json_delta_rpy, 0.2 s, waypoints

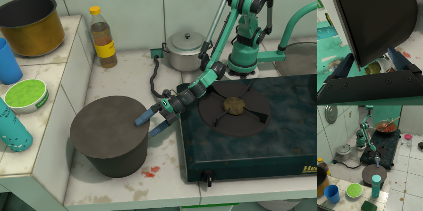R 321 -370 739, 36 -83 -43, -16 39 -90, 76. Camera 736 -322 1309, -65 -2 -76, 4 100 -6

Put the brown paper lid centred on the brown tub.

{"arm": {"position": {"x": -0.4, "y": -0.9, "z": -2.0}, "rotation": {"roll": 0.5, "pitch": 0.3, "yaw": -0.2}}}
